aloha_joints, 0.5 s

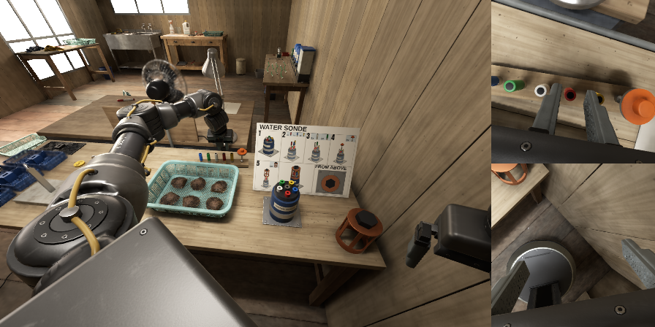R joints 159 4 -122 131 -47 36 -158, 369 -125 359, 19 -23 -95, 6 -97 25, 110. L joints 80 61 -80 71 -74 -21 -46, 597 605 114, 31 24 -92, 61 -79 0, 27. Torso joints 669. Head 40 41. Camera 115 55 633, 58 49 -65, 64 -76 0
[1.402, 1.063, -1.399, 1.246, -1.283, -0.372, -0.808, 0.25, 2.773, 0.062, -2.129, 2.283, -0.819, 0.622, -2.764, 1.00, 0.669, 0.700, 0.712]

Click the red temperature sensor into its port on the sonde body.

[1.334, 1.053, -1.410, 1.224, -1.198, -0.375, -0.830, 0.25, 2.774, 0.063, -2.129, 2.283, -0.819, 0.622, -2.764, 1.00, 0.669, 0.700, 0.712]
